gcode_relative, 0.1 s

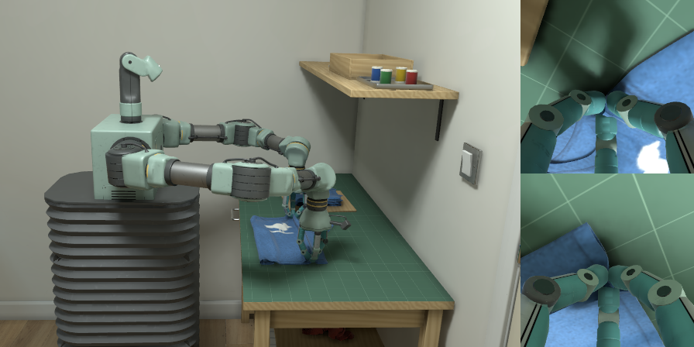R 570 -199 24, -2 0 -100, -85 -53 1, 1, tips 0 -8 147, 5 5 148, -8 6 147. L 561 150 23, -1 0 -100, 88 -47 -1, 2, tips 0 8 147, 7 -5 148, -9 -6 146. Base. Camera 301 -1573 672, 7 96 -28, 100 -7 3

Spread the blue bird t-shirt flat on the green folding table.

T1 G91 G1 X-6.3 Y-0.6 Z8.1 A0.0 B0.5 C-0.1 S33.5
T2 G91 G1 X-6.0 Y0.0 Z7.3 A0.0 B1.0 C0.0 S31.9
